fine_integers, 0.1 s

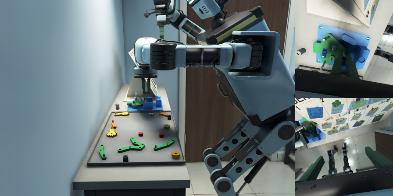R 397 -170 1145, 0 0 -100, 0 -100 0, 110. L 478 39 897, 0 0 -100, -100 -4 0, 12. Base. Camera 406 1185 1181, 6 -96 -27, -100 -5 -3
39748,-16954,114539,-31415,-4,-1,11000,47764,3896,89676,-22618,21794,50,1198,0,0,0

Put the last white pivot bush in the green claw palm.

39756,-16954,114535,-31415,-5,1,11000,47810,4026,89259,-22677,21857,51,0,2,-11,-4
